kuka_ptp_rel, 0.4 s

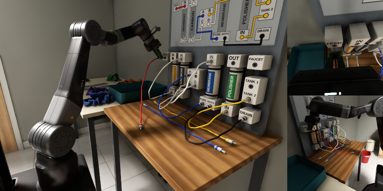R joints -32 37 40 -21 69 33, 720 255 1111, 63 0 -77, 0 -100 0, 12. Torso joints 273. Base. Camera 90 -628 1171, 47 83 -29, 87 -50 -1

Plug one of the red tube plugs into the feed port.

PTP_REL {A1 0.54, A2 1.62, A3 -2.61, A4 0.45, A5 0.76, A6 -0.90}
GRIP(0.4)
